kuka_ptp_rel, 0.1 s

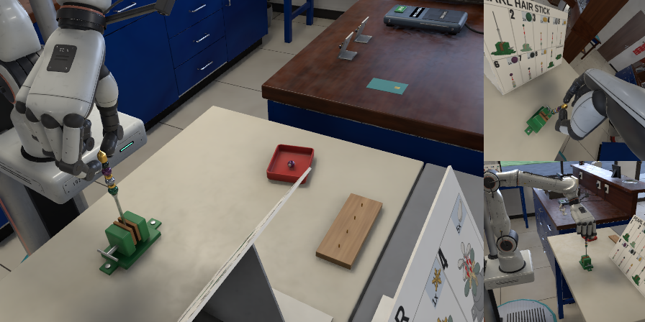R joints 6 -11 115 -58 76 56, 496 -159 185, -2 1 -100, 33 -94 -2, 6, tips 25 47 155, 26 87 156, 9 62 105, -14 58 92, -30 55 85. Torso joints 409. Camera 992 -451 579, -49 62 -61, 82 57 -8

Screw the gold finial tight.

PTP_REL {A1 2.30, A2 -1.54, A3 1.28, A4 5.55, A5 -5.47, A6 -8.08}
GRIP(5.9)
